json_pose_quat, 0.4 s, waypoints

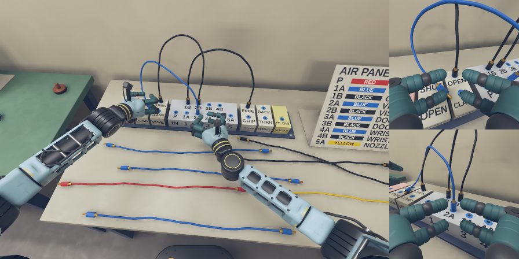R 568 -32 109, 93 34 -8, 35 -94 4, 15, tips 19 -16 109, 19 16 109, -19 16 109, -19 -16 109. L 643 170 122, 83 -39 -40, -38 -92 10, 20, tips 19 18 109, 19 -18 109, -19 -18 109, -19 18 109. Base. Head 0 54. Camera 126 1 644, 58 0 -81, 0 -100 0
{"right": {"position": [0.568, -0.032, 0.109], "rotation": [0.104, -0.722, -0.145, -0.669], "gripper": 0.015, "thumb": [0.019, -0.016, 0.109], "index": [0.019, 0.016, 0.109], "middle": [-0.019, 0.016, 0.109], "ring": [-0.019, -0.016, 0.109]}, "left": {"position": [0.643, 0.170, 0.122], "rotation": [0.146, 0.826, -0.139, 0.527], "gripper": 0.020, "thumb": [0.019, 0.018, 0.109], "index": [0.019, -0.018, 0.109], "middle": [-0.019, -0.018, 0.109], "ring": [-0.019, 0.018, 0.109]}, "base": [0.000, 0.000, 0.000], "head": [0.001, 0.949]}

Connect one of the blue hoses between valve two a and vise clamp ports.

{"right": {"position": [0.568, -0.033, 0.109], "rotation": [0.104, -0.721, -0.145, -0.669], "thumb": [0.019, -0.015, 0.109]}, "left": {"position": [0.654, 0.186, 0.102], "rotation": [-0.026, 0.851, 0.062, 0.521]}}
